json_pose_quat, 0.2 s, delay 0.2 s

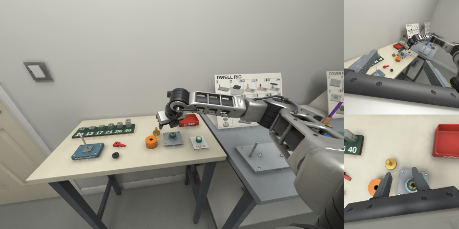R 531 -216 76, 55 0 -84, 0 -100 0, 48. L 431 265 355, 25 -95 -19, -97 -25 -1, 110. Base. Head -27 31. Camera 120 -41 398, 77 -39 -51, -45 -89 0
{"right": {"position": [0.531, -0.216, 0.076], "rotation": [0.002, -0.958, 0.000, -0.287], "gripper": 0.048}, "left": {"position": [0.431, 0.265, 0.355], "rotation": [0.387, 0.609, -0.473, 0.506], "gripper": 0.110}, "base": [0.000, 0.000, 0.000], "head": [-0.467, 0.534]}

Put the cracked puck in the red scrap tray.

{"right": {"position": [0.503, -0.237, 0.048], "rotation": [-0.003, -0.958, 0.019, -0.287]}, "head": [-0.465, 0.534]}
